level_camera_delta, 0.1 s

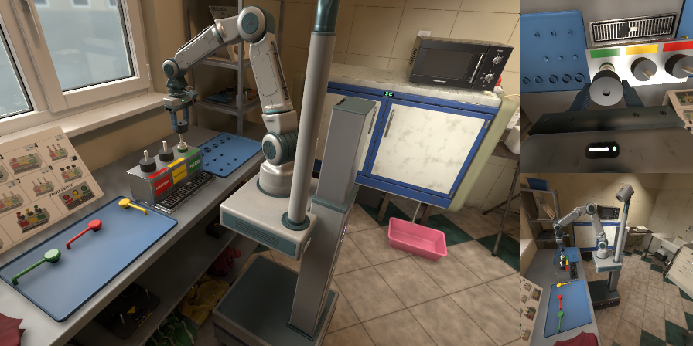R -304 436 1061, 0 100 0, -46 0 -89, 55. Base. Camera 1483, 2 52 85, 100 -5 0

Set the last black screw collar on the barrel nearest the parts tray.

R499500499500499500490 B500500500
